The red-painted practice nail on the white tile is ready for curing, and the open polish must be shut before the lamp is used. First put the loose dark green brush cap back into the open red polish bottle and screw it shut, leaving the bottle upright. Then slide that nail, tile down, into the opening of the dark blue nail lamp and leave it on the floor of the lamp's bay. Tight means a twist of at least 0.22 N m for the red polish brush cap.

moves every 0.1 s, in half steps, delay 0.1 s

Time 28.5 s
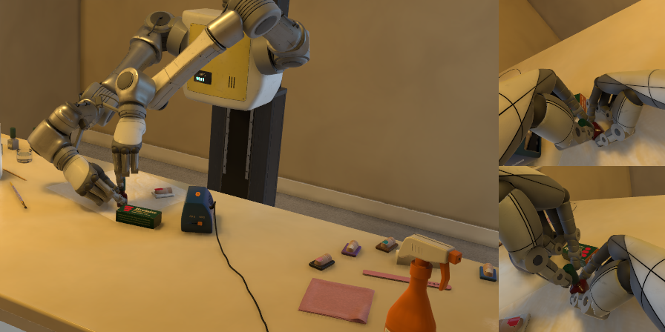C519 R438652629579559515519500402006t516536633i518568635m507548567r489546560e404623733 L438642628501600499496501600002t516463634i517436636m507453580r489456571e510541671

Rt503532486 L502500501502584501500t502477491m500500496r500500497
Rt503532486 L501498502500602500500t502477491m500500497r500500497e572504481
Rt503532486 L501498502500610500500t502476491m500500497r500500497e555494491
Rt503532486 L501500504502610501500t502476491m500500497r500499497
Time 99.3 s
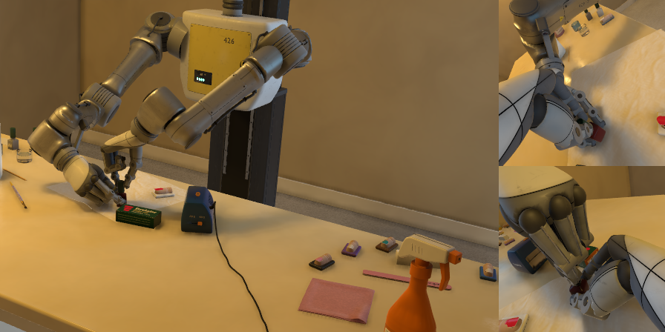C519 R437653628579559515518500402006t516535634i517567635m507548567r489546560e404623733 L439643628500600500591500459000t517459633i517436635m507451568r489453560e527562661

Rt501534484 L499498502500522500500t502470486
Rt501534485 Lt503470486
Rt501534485 Lt502470486
Rt501534485 L500498500499502498500t502470486
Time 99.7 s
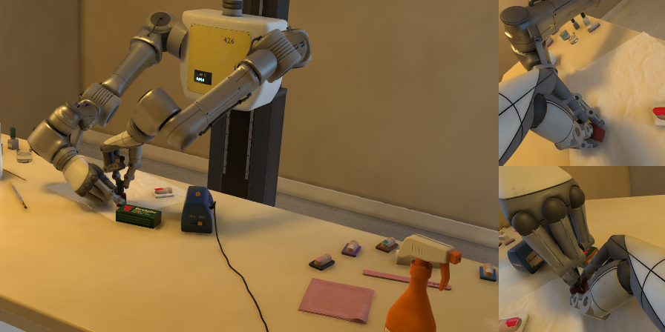C519 R437653628579559515519500402006t516535633i517567635m507548567r489546560e404623733 L439643629500600501585501448000t517459633i517438635m507452568r489453560e523565661

Rt501534485 Lt502470486
Rt501534485 L498498499500500500500t502470486
Rt501534485 L500498500t502470486
Rt501534485 Lt502470486
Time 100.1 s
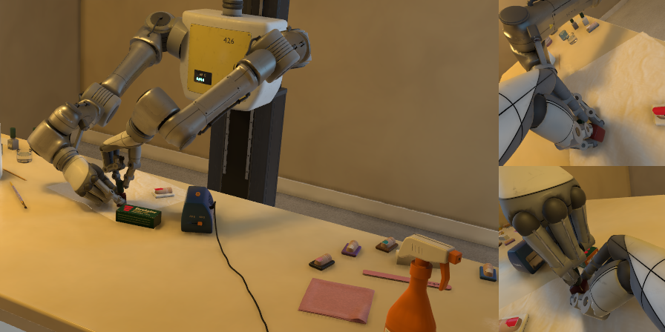C519 R437653628579559515519500402006t516535633i517567635m507548567r489546560e404623733 L438643628500600501585500447000t517459633i517438635m507452568r489453560e522566661

Rt501534485 Lt501483493i503519492
Rt501534485 Lt500498500i500502500
Rt500534485 Lt500501500i500499500
Rt500534485
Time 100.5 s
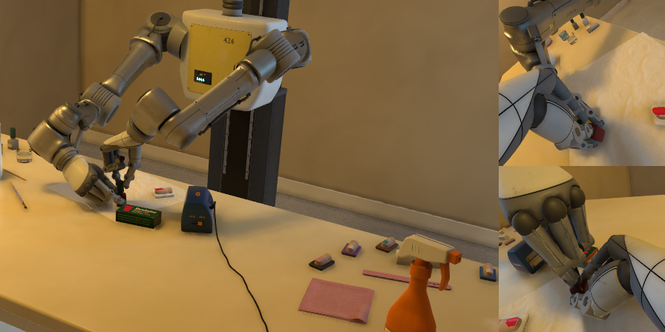C519 R437653628579559515519500402006t516535633i517567635m507548567r489546560e404623733 L439643629500600501585500447000t517460634i517437635m507452568r489453560e523566661

Rt500534485 L500500500t500500499i500500499
Rt500534485 Lt500500499i500500499
Rt500534485 Lt500504500i500497500
Rt500534485 Lt498508500i499493500m500502504r500502505
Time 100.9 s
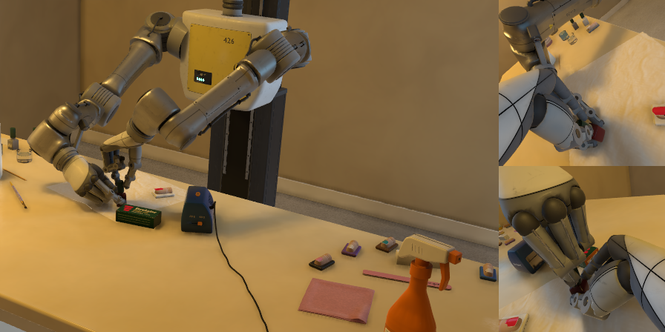C519 R437653629579559515519500402006t516535633i517567635m507548567r489546560e404623733 L439643629500600501585500447002t517461633i517435635m507452568r489453560e523566661

Rt500534485 Lt498509501i499492501m500501508r500503507
Rt500534485 Lt498508501i499496501m500501505r500503508
Rt500534485 Lt500502501i500500501m500500503r500501506
Rt500534485 Li500502500m500500502r500501504
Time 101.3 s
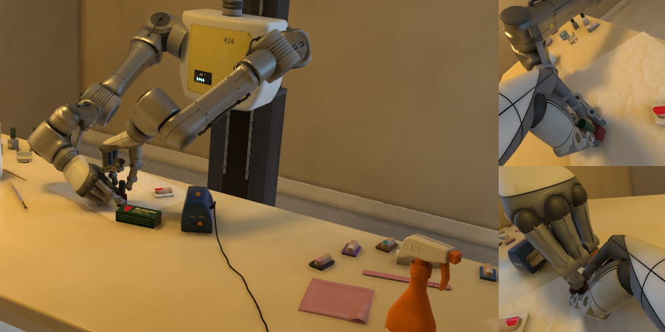C519 R438653629579559515519500402006t516535633i517567635m507548567r489546560e404623733 L438643628500600501585500448015t515471634i516427636m507453574r489456568e523566661

Rt500534485 Lt500498500
Rt500534485 Lm500500502
Rt500534485 Lt500499500m499500502r500500501
R501502504t499520493i503481493 Lt500502500i500497500m499500502
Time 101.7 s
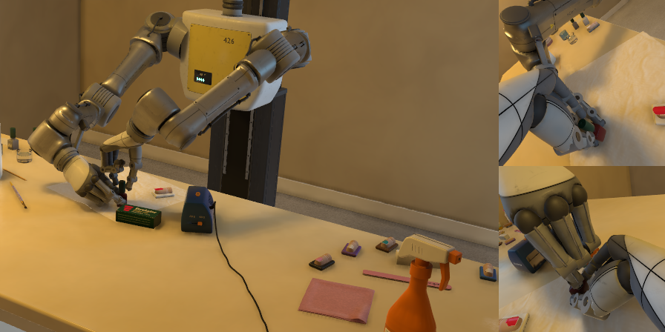C519 R438653629579559515519500402006t516535633i517567635m507548567r489546560e404623733 L439643628500600501585500448013t515470634i516429636m507453576r489457571e523566661

R501498504t500502500i500498500 Lt499506500i500494500m500500502
R499498502t500499500i500501500 L501490502i500494500m500500502
R499498502 L501476502m500500502
R501498504t500500499i500500499 L503462505
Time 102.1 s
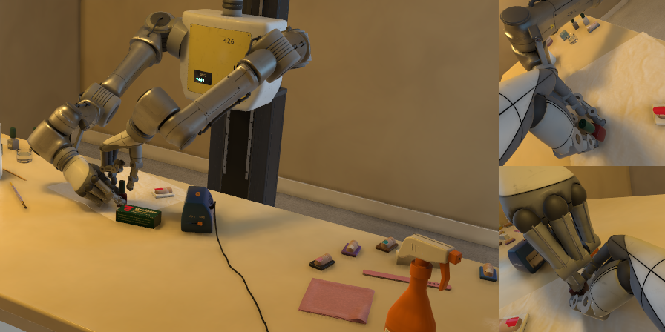C519 R438653628579559515519500402010t516533634i517569635m507548567r489546560e404623733 L439642628500600501585500448021t514475634i516423636m507453579r489457571e523565661

Ri500501500 L509454513496504505500
Rt499497500i500504500 L519458520490510512500
Rt498490500i500510500m500499506r500498505 L533474528482516518500
R493488502t498488500i500512500r500497507 L542492535479520523500e582480497
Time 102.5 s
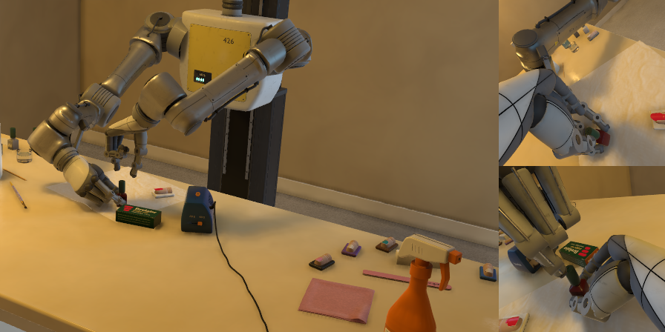C519 R438653629579559515519500402013t515531634i517572635m507548567r489546560e404623733 L441634630495600496583502444022t514476634i516423636m507453580r489457571e528559661

R479472500t499492500i500507500m500500506r500498509 L547498541478522527500e590496497
R465452506499506502500i500501500m500500507 L548500541475524528500
R458436523499520502500m500500506r500500504 L548502541475524528500
R460428545500534500500m500500505 L546502543476524526500
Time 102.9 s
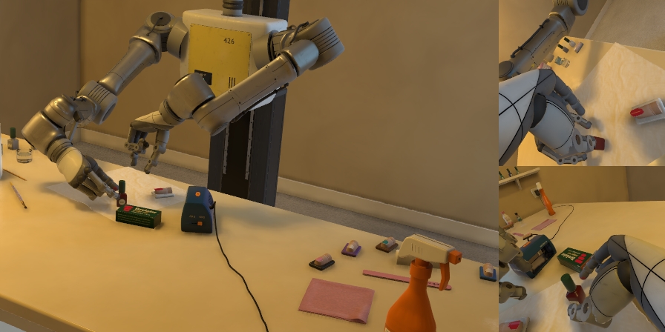C519 R433646629579560513516500401026t514521634i517580635m507547577r489544569e401622733 L450634637474595480572505431022t514476634i516422636m507453580r489457571e549556661

R469426564499546498500 L543502539478522525500
R478426577499550498500r500500501 L541502537478522525500
R478432589499546498500 L544504536478522527500
R471444600499538498500 L546506536478522527500
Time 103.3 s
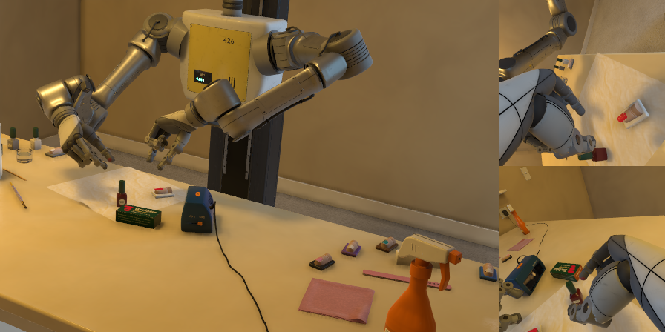C519 R426631641579560486483499401026t514521634i517580635m507547580r489543571e390637752 L458634645454584470559504419022t514476634i516422636m507453580r489457571e567561664

R460464607501520498500 L541514533479520523500
R454482607501506498500 L531526528482518520500
R456492600 L516538517490510512500
R463494585 L506544508496504505500
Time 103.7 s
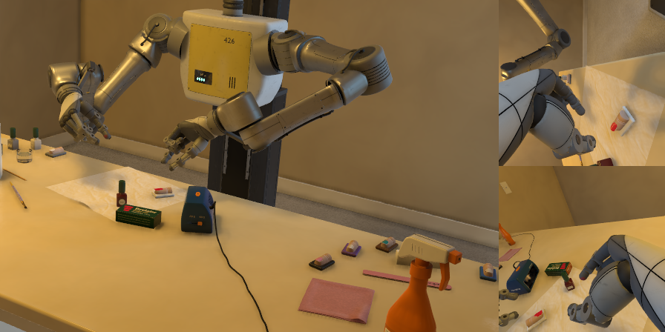C519 R418625661576560475470499405026t514521634i517580635m507547580r489543571e384646769 L465637651437570467547500412022t514476634i516422636m507453580r489457571e582571668

R473494565 L501538502
R480496548 L501528502
R490496526 L499514502
hold
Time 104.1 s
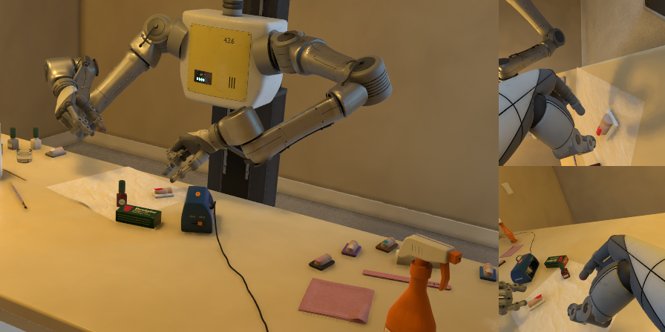C519 R413624674577559476470499405026t514521634i517580635m507547580r489543571e379649781 L465644651436569467546500411022t514476634i516422636m507453580r489457571e583577668

hold
hold
hold
hold
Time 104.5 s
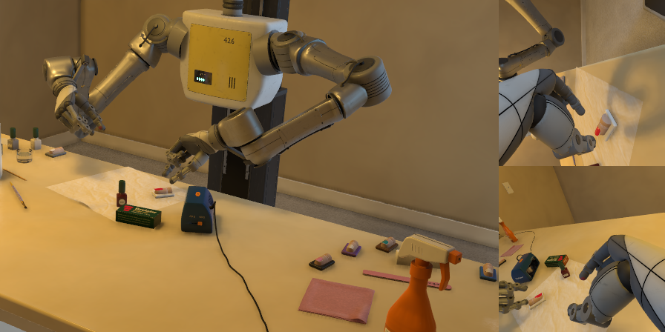C519 R413624674577559476471499404026t514521634i517580635m507547580r489543571e378648782 L465645651436570467546500411022t514476634i516422636m507453580r489457571e583578668

R499500502
hold
hold
R499498502 L501500502
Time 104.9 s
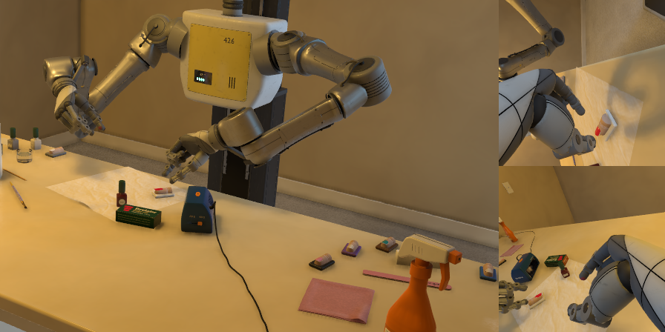C519 R413624674577559476471499404026t514521634i517580635m507547580r489543571e378648782 L465645651436570467547500411022t514476634i516422636m507453580r489457571e583578668

L499510502500502500500
L500520500
L498526499501502498500
L500526500501502498500
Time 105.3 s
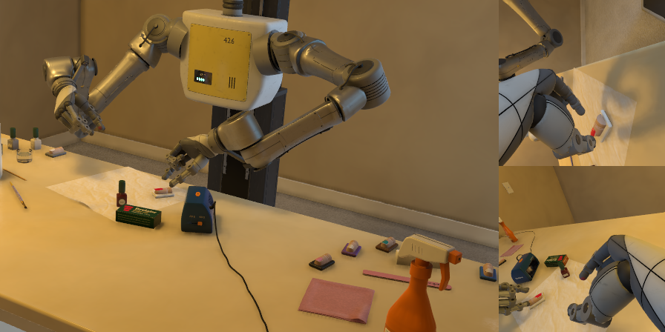C519 R412624674577559476471500404026t514521634i517580635m507547580r489543571e378648782 L465648651436570467546500411022t514476634i516422636m507453580r489457571e583579668

L499522504
L499518502
L499508502
hold
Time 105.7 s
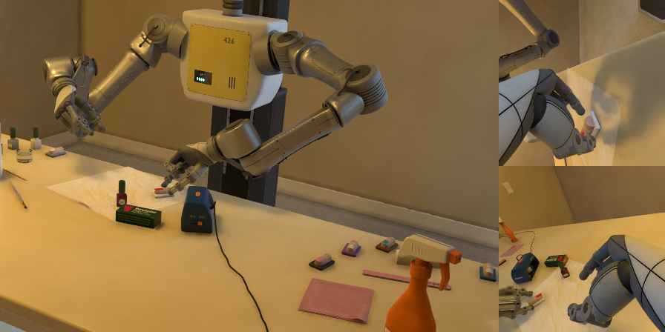C519 R412624674577559476471499404026t514521634i517580635m507547580r489543571e378648782 L465653651436570468545500411022t514476634i516422636m507453580r489457571e581582668

hold
hold
L500500500t501497500i500502500
Lt501494500i500506500
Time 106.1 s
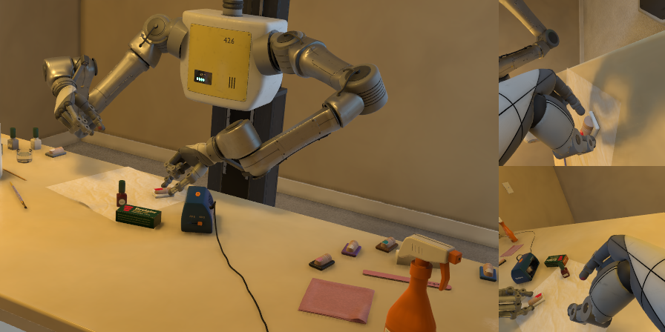C519 R412624674577559476471499404026t514521634i517580635m507547580r489543571e378648782 L465653651436570468545500411022t514476634i516423636m507453580r489457571e581583668

Lt501494500
Lt501495500i500506500
Lt501496500i500506500
Lt501496500i500506500
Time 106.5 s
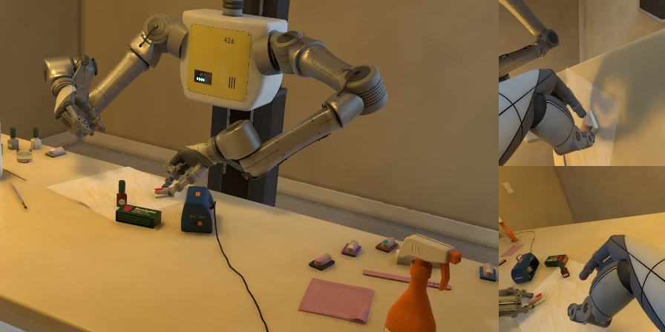C519 R412624674577559476471499404026t514521634i517580635m507547580r489543571e378648782 L465653651436570468545500411012t515469634i517429636m507453580r489457571e581583668

Lt500496500i500506500
Lt501496500i501507500
Lt500498500i500507500
Lt500501500i501507500
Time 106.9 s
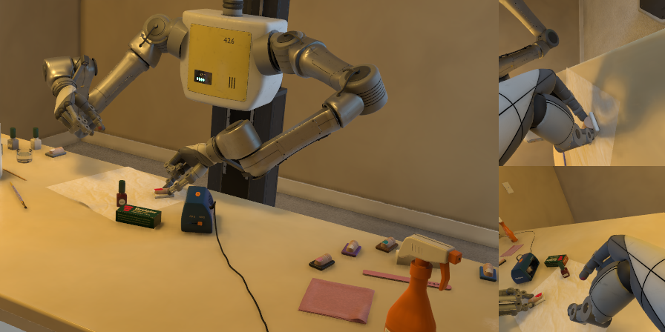C519 R412624674577559476471499404026t514521634i517580635m507547580r489543571e378648782 L465653651436570468545500411005t516466635i517436636m507453580r489457571e581583668

Lt501496499i501505498
L499496502t501489497i502509496m500500498r500499498
L500484500500496500500t502483495i502513494m500500496r500500497
L499472498500490500500t501486496i502513495r500500497
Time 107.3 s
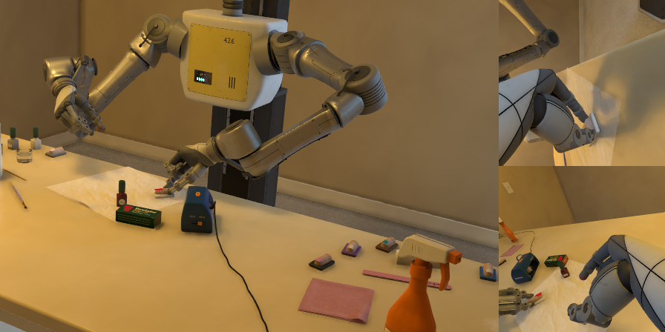C519 R412624674577559476471500404026t514521634i517580635m507547580r489543571e378648782 L465652651437570468545500411004t516466634i517438636m507453579r489456570e581583668

L498474493500478500500t501492498i501507498m500500497r500500497
L497482489500466500500t501493498i501505498m500500497r500500497
L498490487498460499500t501493498m500500497r500500497
L498492485498460499500t501492498i501507498m500500497r500500497
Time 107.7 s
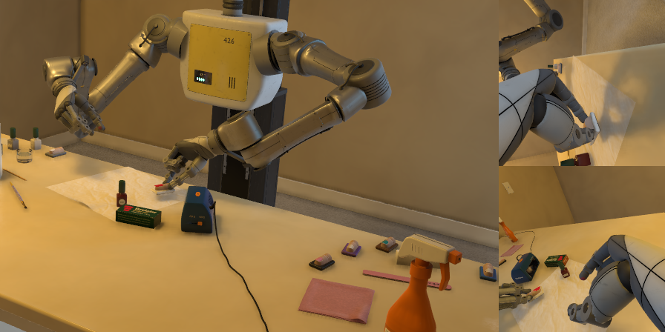C519 R412624674577559476471499404026t514521634i517580635m507547580r489543571e378648782 L465648648444571457561500421003t516465634i517438635m507453574r489456566e583579668

L496492486499462502500t501491498i501508498m500500497r500499497
L496492486499462502500t501489497i502510497m500500497r500499497
L496492486500460500500t500491497i501508497m500500497
L494492486498460499500t501489497i502509497m500499497r500499498
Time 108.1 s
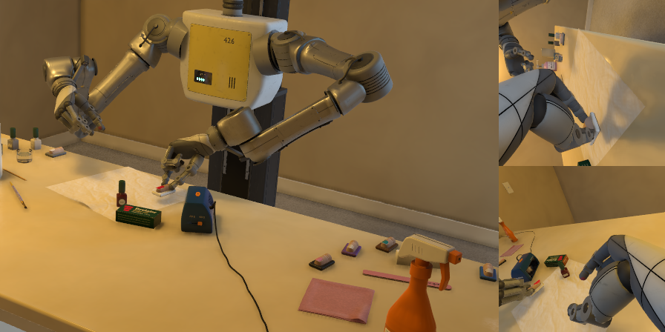C519 R412624674577559476471500404026t514521634i517580635m507547580r489543571e378648782 L465647644457570443580500441003t516465634i518439635m507453571r489455563e583575668

L494492486498460499500t501488496i501511496
L496492484500460500500t501486496i502512496r500499499
L496494484500460500500t501485495i502513495m500499499r500499499e464482487
Re507504496 L494494484500460500500t501485495e460492486
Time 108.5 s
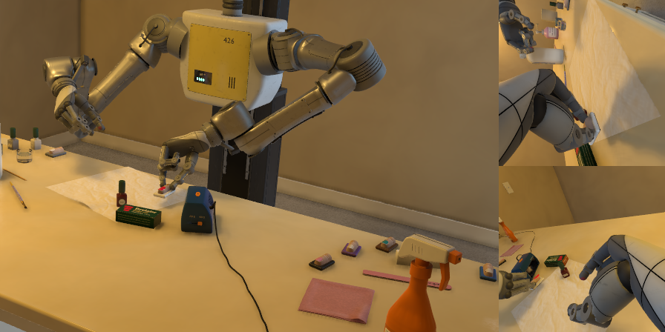C519 R412624674577559476471499404026t514521634i517580635m507547580r489543571e378648782 L465646640476570433594501466004t516465634i517439635m507452568r489454561e577568666

L495496482498460499500t501485495
L492494483498460499500t501485495
L494496484498460499500t502484495
L494496484500462500500t502484495
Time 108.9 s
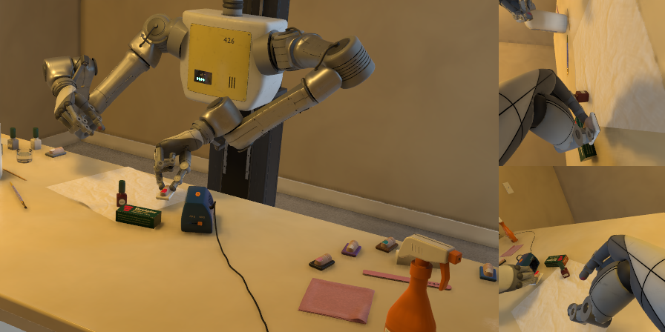C519 R412624674577559476471499404026t514521634i517580635m507547580r489543571e379649781 L464645635496570429600500494004t516465634i518439635m507451568r489454560e569566664

L493496481500462500500t502484495e445498488
L493496481500460500500t502484495e439496488
L493496481499460498500t502484495
L493498481499460498500t502484495
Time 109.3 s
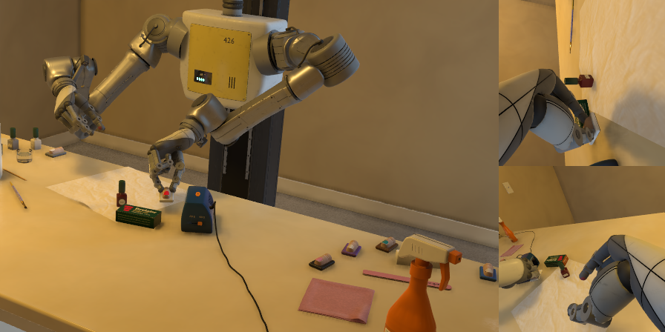C519 R412624674577559476471499404026t514521634i517580635m507547580r489543571e379649781 L464645631515571431598500522004t516465634i518439635m507451568r489454560e559565661

L494498479498460499500t502484495
L494498479500460500500t502484495
L494498479500460500500t502484495
L492498479500460500500t502484495e438506499
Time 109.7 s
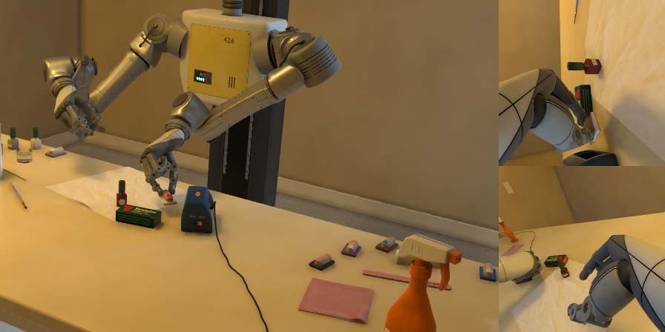C519 R412624674577559476471499404026t514521634i517580635m507547580r489543571e379649782 L464645627535570438587500549004t516465634i518439635m507451568r489454560e548566660

L492500479498460499500t502484495
L494500479498460499500t502484495
L496500478500460500500t502484495
L496500478500462500500t502484495
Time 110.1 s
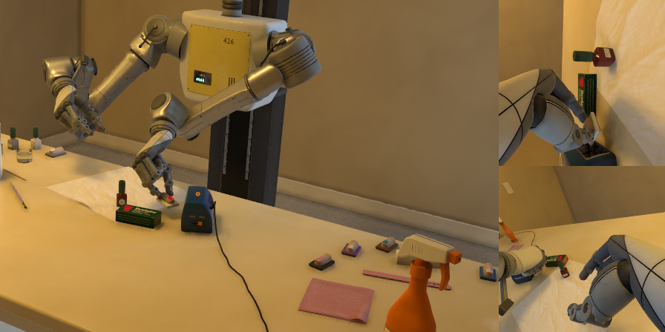C519 R412624674577559476471499404026t514521634i517580635m507547580r489543571e379649781 L464645622552570450570500572004t516465634i518439635m507451568r489454560e536568660

L494502477500462500500t502484495
L496502478500462500500t502484495e446516507
L497500480499466502500t502484495
L498498485498474501500t502484495
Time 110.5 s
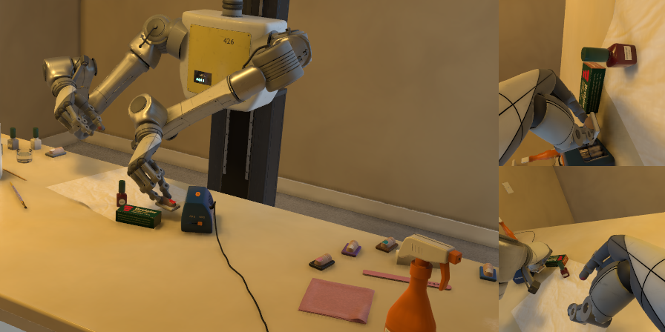C519 R412624674577559476471500404026t514521634i517580635m507547580r489543571e379649781 L464646618563570467547499588004t516465634i518439635m507451568r489454560e526571660

L500500492498484499500t501486496i501510496
Lt501491497i500506498
Lt501492498i501504499m500501501r500500501
Li501505499
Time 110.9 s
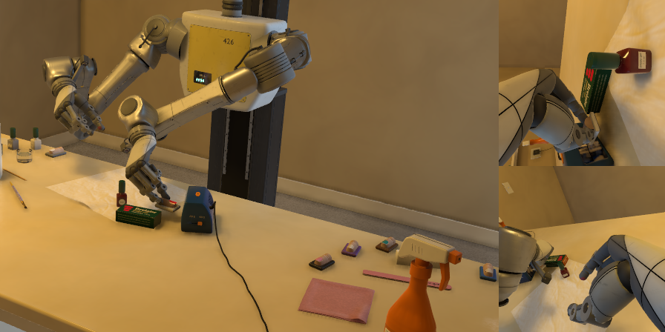C519 R412624674577559476471499404026t514521634i517580635m507547580r489543571e379649781 L463646617566570473538500592004t516465634i517439635m507451568r489454560e521573661

Lt501493498m500501502
Lr500500501
hold
L502498501
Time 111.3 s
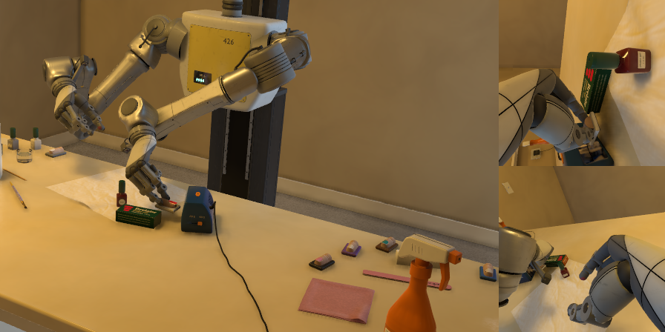C519 R412624674577559476471499404026t514521634i517580635m507547580r489543571e379649781 L463646617566570472538500592004t516465634i518438636m507452570r489454562e522573661

hold
hold
L510500493500492500500
L517502484500482500500
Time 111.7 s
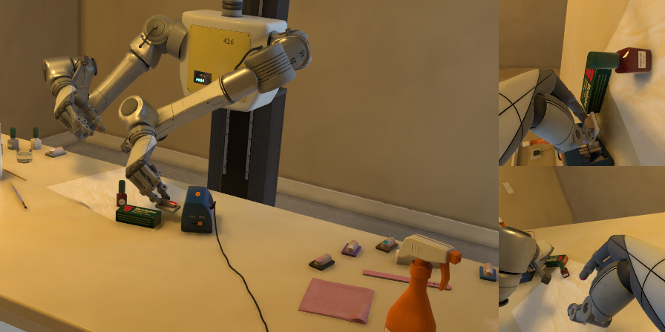C519 R412624674577559476471499404026t514521634i517580635m507547580r489543571e379649781 L464646616566570473538500592004t516465634i518438636m507452570r489454562e522573661

L521504479500476500500
L523504478499474502500
L526504483499478502500
R501498502 L527506487500480500500
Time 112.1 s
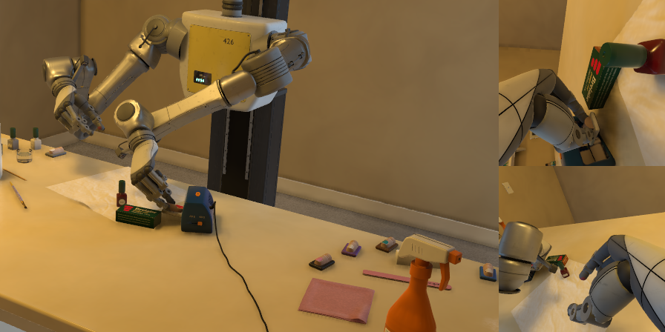C519 R412624674577559476471499404026t514521634i517580635m507547580r489543571e379649781 L468648612569570485522500598004t516465634i518438636m507452570r489454562e520576661

L528506491500482500500
L527508493500484500500e496510501
L523506494500490500500e498508499
L516508496498494499500e496508501
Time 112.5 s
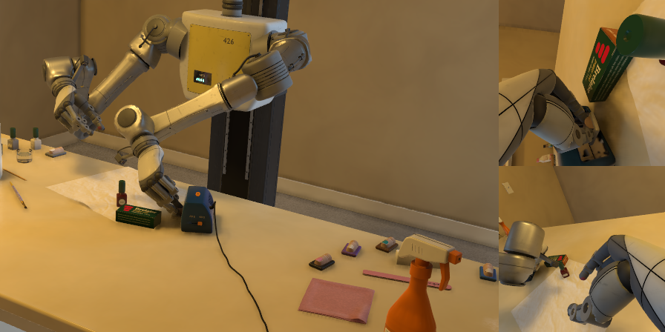C519 R412624674577559476471499404026t514521634i517580635m507547580r489543571e379649781 L474649611571570493510500600004t516465634i518438636m507452570r489454562e520578661

Re502498499
hold
Li501507498r500501501
L503500503
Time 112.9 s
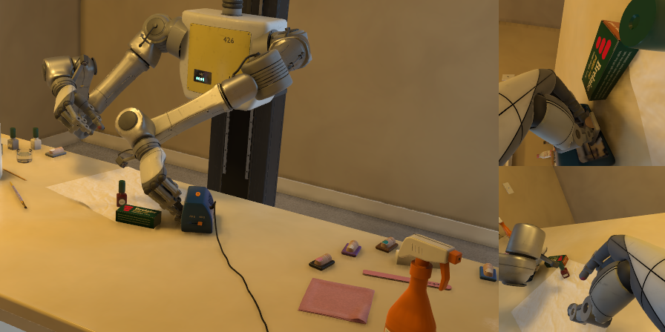C519 R412624674577559476471499404026t514521634i517580635m507547580r489543571e379649782 L475650610571570494508500600003t516464634i517438636m507452570r489454562e520577661

Lt500496499i500505498
L501498502t500498500i500502500r500499499
L501498504t500501500i500499500r500499499
hold
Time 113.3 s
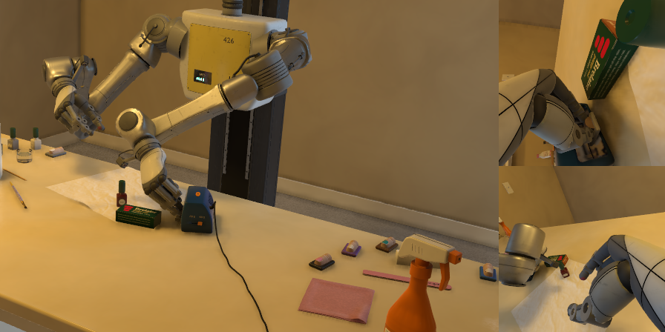C519 R412624674577559476471499404026t514521634i517580635m507547580r489543571e379649782 L475650610571570494508500600004t516465634i517438636m507452570r489454562e520577661

L499496502t500501500i500499500
L495494503t500501500i500499500
L491492504502500501500t500503500i500497500
L487494502501500504500t499506500i499492500m500500502r500502504
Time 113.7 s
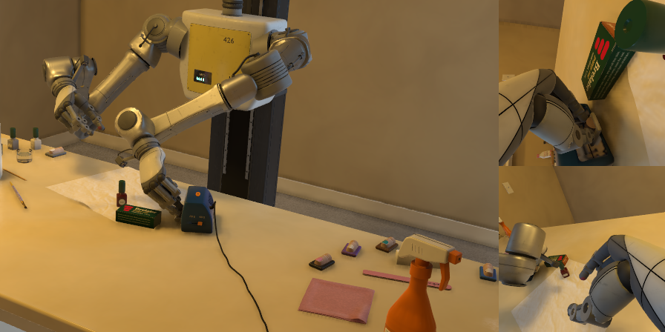C519 R412624674577559476471499404026t514521634i517580635m507547580r489543571e379649782 L474650611571570494508500600006t516466634i517437636m507452570r489454562e520577662

L483494501500500508500t499504500r500501505
L489496503501500519500t500502500m500503505r500501506
L497496503504500530500t500499500m500502505r500501505
L503496503503500538500m500501505r500501504
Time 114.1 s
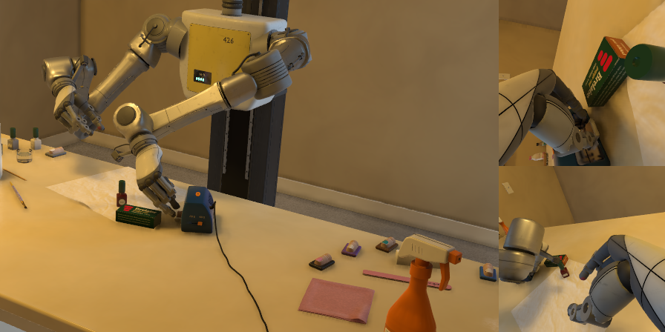C519 R412624674577559476471499404026t514521634i517580635m507547580r489543571e379649782 L471650611564577495508500600013t515471634i517429636m507454574r489455568e520577661

L503496503503500538500i500500499r500501503
L501498502504500537500m500500502
L501496502503500534500m500500502
L501498502502500521500
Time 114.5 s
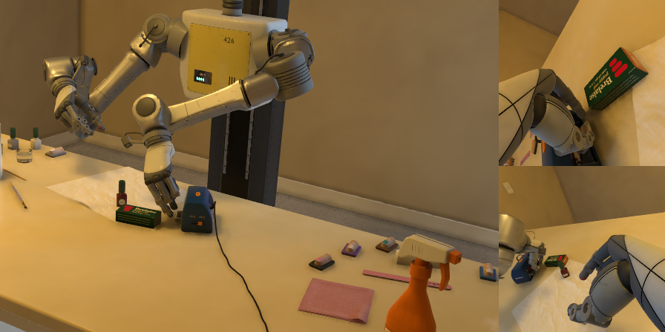C519 R412624674577559476471499404026t514521634i517580635m507547580r489543571e379649782 L470650611542591497508500600012t515470634i517429635m507454578r489457571e533576659

L502498501502500509500m500499502
hold
hold
L501500502t500499500
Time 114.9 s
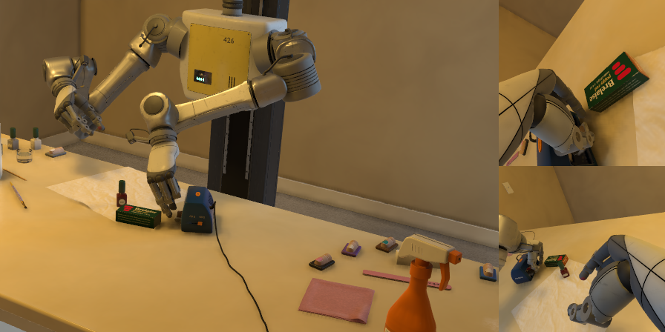C519 R412624674577559476471499404026t514521634i517580635m507547580r489543571e379649782 L470650611535593497508500600012t515470634i517429635m507453580r489457571e538577659

L501504502t501496500i500504500
L501506502i500507500
L502506501t501496500i501509500
L502506501t500496500i500504500
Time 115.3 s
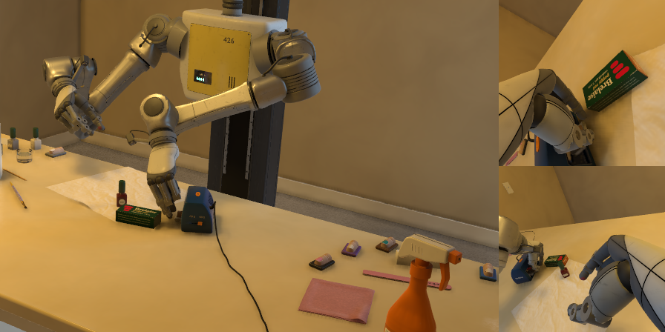C519 R412624674577559476471499404026t514521634i517580635m507547580r489543571e379649782 L470651611535593497508500600007t516466634i517433635m507453580r489457571e538577659

L501506502i500503500
L503504503499500489500t501497500
L508500502498500479500t500498499i501504499
L508500500498500472500t500499500i500501500
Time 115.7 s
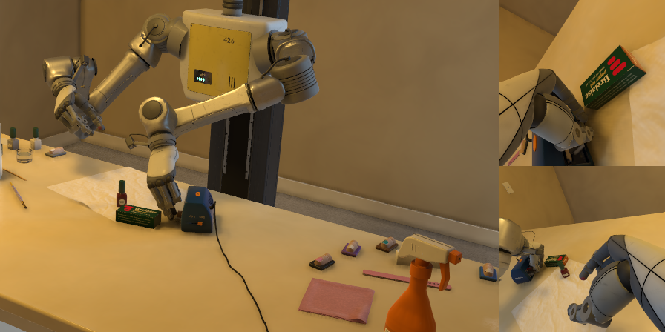C519 R412624674577559476471499404026t514521634i517580635m507547580r489543571e379649782 L470653611540592497508500600001t516463634i517437635m507453580r489457571e537578659

L510500501496500472500t500499500i500501500
L510500501496500470500t500494499i500505499m500500499r500500499e448502506
L510500501496500470500t500500501i500499500m499500500r500500501e448500508
L510502501498500472500t500501501r500500501
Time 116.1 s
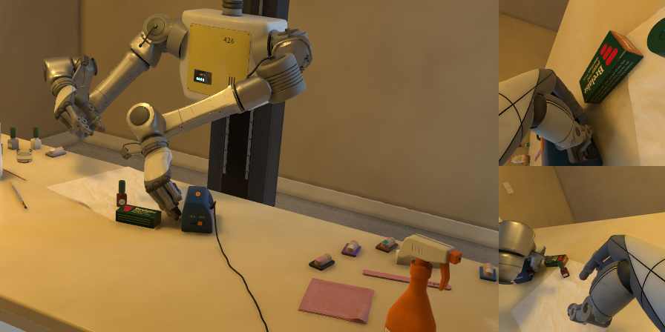C519 R412624674577559476471499404026t514521634i517580635m507547580r489543571e379649782 L473652611558581496508500600000t517459634i518441635m507453580r489457571e529578660

L508502500497500476500r500500501
L506500502498500485500
Lr500500499
hold
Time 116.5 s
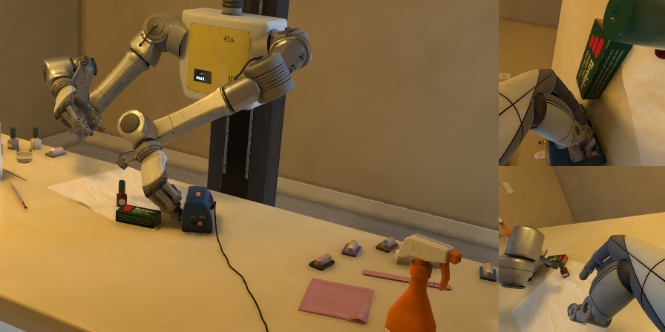C519 R412624674577559476471500404026t514521634i517580635m507547580r489543571e379649782 L475653611569572495508500600000t517461635i517438635m506453580r489457572e522579661

hold
L493488502t499503499i499496500
L482474503t499507499i499493500
L474456505500502500500t499510500i499490501
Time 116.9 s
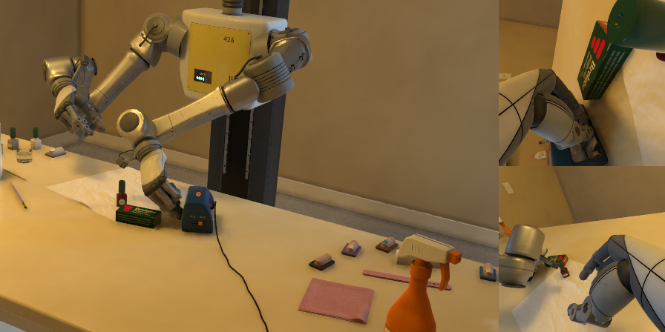C519 R412624674577559476471499404026t514521634i517580635m507547580r489543571e379649782 L474651611569572495508500600002t516463634i517437635m506453580r489457571e521579661

L473442507500506500500t498511500i499488500
L475430516500512500500t498511500i499488500
L478422525500518500500t498511500i499488500e508450500
L485426531500520500500e515450500
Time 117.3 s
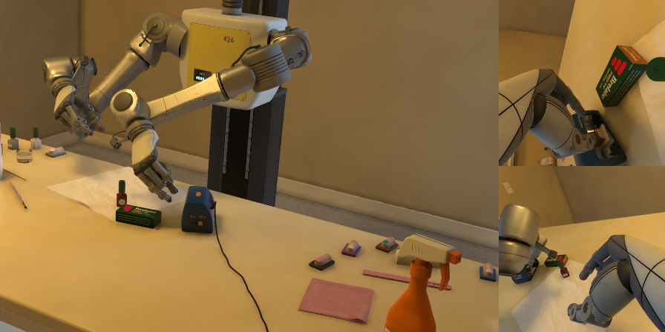C519 R412624674577559476471499404026t514521634i517580635m507547580r489543571e379649782 L468639613569572490514500599022t514476634i516423635m506453580r489457571e519573662

L491434533500520500500i500495500e516452501
L494448527500516500500
L496460520500510500500
L497478512500506500500
